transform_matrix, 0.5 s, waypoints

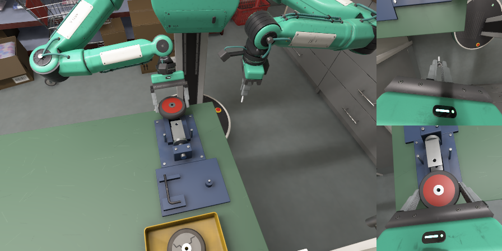R 439 -100 60, 57 10 -82, 17 -98 -1, 101. L 463 141 157, -1 0 -100, -100 9 1, 12. Base. Camera 982 -71 673, -60 3 -80, 5 100 1
right matrix: 0.806 0.174 0.566 0.439 0.139 -0.985 0.104 -0.100 0.576 -0.006 -0.818 0.060; gripper: 0.101
left matrix: -0.091 -0.996 -0.008 0.463 -0.996 0.091 -0.001 0.141 0.001 0.008 -1.000 0.157; gripper: 0.012
base: 0.000 0.000 0.000

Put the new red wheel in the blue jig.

right matrix: 0.805 0.174 0.567 0.440 0.140 -0.985 0.104 -0.100 0.576 -0.004 -0.817 0.050; gripper: 0.091
left matrix: -0.091 -0.996 -0.008 0.463 -0.996 0.091 0.000 0.142 0.001 0.008 -1.000 0.157; gripper: 0.000
